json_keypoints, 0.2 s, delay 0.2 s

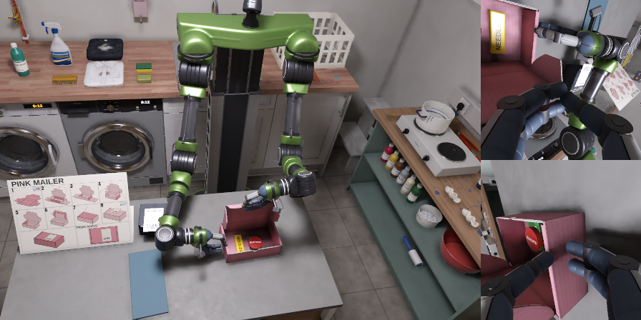R 625 -175 68, 1 75 -67, 1 -67 -75, 14, tips 0 -17 146, 12 14 147, -12 15 146. L 580 -82 257, -11 -68 -72, 15 -73 67, 0, tips 0 8 145, 12 -2 146, -12 -2 145. Base. Camera 1406 -378 1354, -68 20 -70, 20 98 9
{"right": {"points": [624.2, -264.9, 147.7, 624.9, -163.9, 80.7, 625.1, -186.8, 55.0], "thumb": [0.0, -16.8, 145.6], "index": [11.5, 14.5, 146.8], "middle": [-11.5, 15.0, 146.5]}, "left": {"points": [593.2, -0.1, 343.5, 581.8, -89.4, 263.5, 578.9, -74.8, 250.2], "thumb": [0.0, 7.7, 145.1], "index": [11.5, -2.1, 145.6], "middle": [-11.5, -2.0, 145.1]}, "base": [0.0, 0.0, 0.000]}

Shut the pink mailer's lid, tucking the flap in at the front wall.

{"right": {"points": [624.4, -263.3, 140.1, 624.4, -167.9, 66.6, 624.4, -181.6, 51.7], "thumb": [0.0, -3.8, 141.6], "index": [11.5, 14.6, 146.9], "middle": [-11.5, 14.8, 147.1]}, "left": {"points": [617.7, -3.2, 291.9, 590.1, -91.8, 215.2, 584.5, -77.1, 202.9], "thumb": [0.0, 1.8, 142.9], "index": [11.5, -0.8, 144.4], "middle": [-11.5, -0.5, 144.4]}, "base": [-0.2, -0.2, 0.000]}
